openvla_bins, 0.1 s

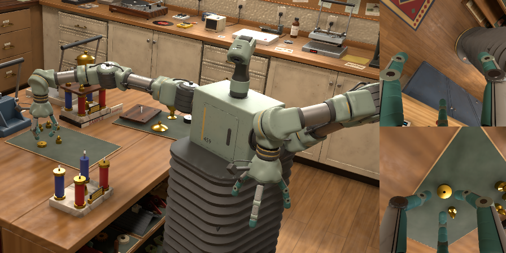R -622 30 2098, -9 91 41, 31 -37 88, 52, tips 0 -34 146, 30 17 147, -30 17 147. L 182 209 1316, -9 91 41, -68 -36 64, 142, tips 0 82 147, 71 -41 147, -71 -41 147. Base. Camera 1019, 9 -91 -41

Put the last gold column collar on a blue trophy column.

127 134 132 128 128 128 95 128 128 128 128 128 128 128 128 128 128 128 128 128 128 128 255 128 128 128 128 128 128 128 128 128 128 128 128
